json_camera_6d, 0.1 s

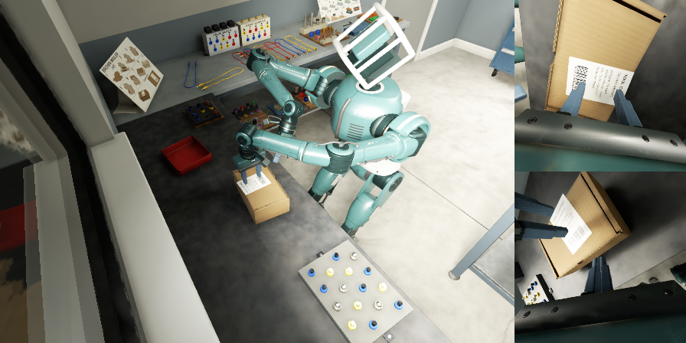R 75 -49 1181, -30 90 31, -3 -34 94, 0. L -20 22 1121, 7 70 71, -86 41 -32, 49. Base. Camera 1831, -6 -69 -72
{"right": {"position": [0.075, -0.049, 1.181], "rotation": [-0.954, -0.271, -0.130, -0.033, -0.336, 0.941], "gripper": 0.000}, "left": {"position": [-0.020, 0.022, 1.121], "rotation": [0.512, 0.589, -0.625, -0.856, 0.410, -0.315], "gripper": 0.049}, "base": [0.000, 0.000, 0.000]}

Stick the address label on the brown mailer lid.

{"right": {"position": [0.079, -0.025, 1.186], "rotation": [-0.846, -0.350, -0.402, -0.267, -0.376, 0.888], "gripper": 0.000}, "left": {"position": [-0.020, 0.022, 1.121], "rotation": [0.513, 0.590, -0.624, -0.856, 0.409, -0.316], "gripper": 0.049}, "base": [0.000, 0.000, 0.000]}
